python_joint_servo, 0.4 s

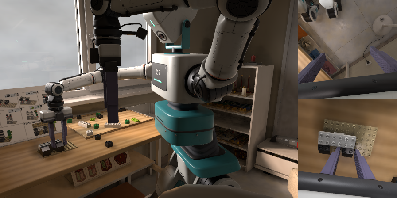R joints 84 30 -93 70 87 -83 -78, 567 -202 44, 0 0 -100, -88 -47 0, 41. L joints -18 132 42 114 -47 88 -135, 355 260 316, 0 0 -100, 0 100 0, 128. Torso joints 307. Base. Camera 393 810 467, -24 -95 -22, -97 25 0
right.servo_j([1.466, 0.528, -1.618, 1.226, 1.518, -1.442, -1.362])
right.gripper.move(0.041)
left.servo_j([-0.317, 2.307, 0.727, 1.983, -0.824, 1.530, -2.357])
left.gripper.move(0.128)
torso.move(0.307)
base.move(0.000, 0.000, 0.000)

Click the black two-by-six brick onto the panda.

right.servo_j([1.503, 0.568, -1.597, 1.275, 1.533, -1.491, -1.344])
left.servo_j([-0.317, 2.308, 0.727, 1.984, -0.824, 1.530, -2.357])
